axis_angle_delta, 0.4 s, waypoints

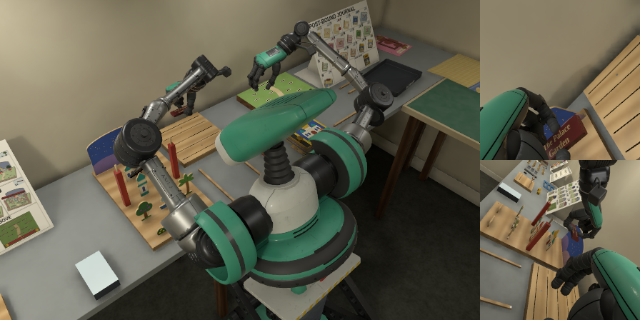R 478 -291 260, 6 24 -97, 24 94 25, 35, tips 15 22 124, 24 72 125, 6 72 125, -10 40 66, -21 39 60. L 572 -21 227, 0 26 -97, -100 1 0, 11, tips 17 -28 107, 18 -63 108, 6 -45 66, -10 -42 59, -21 -40 53. Base. Camera -352 508 992, 56 -47 -68, -65 -76 0

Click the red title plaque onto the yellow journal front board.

right position: 0.0 0.0 0.0; rotation: 0.95 -0.31 -0.09 0.1; gripper: 3.6; thumb: 0.0 0.0 0.0; index: 0.0 0.1 0.0; ring: 0.0 0.0 0.0; little: 0.1 0.0 -0.1
left position: 0.0 -0.1 0.0; rotation: 0.97 -0.22 0.08 0.1; gripper: 0.7; thumb: 0.0 -0.2 -0.1; index: 0.1 0.4 -0.2; middle: 0.0 0.0 0.0; ring: 0.0 0.0 0.0; little: 0.0 0.0 0.0
base: -2.2 -5.8 0.0
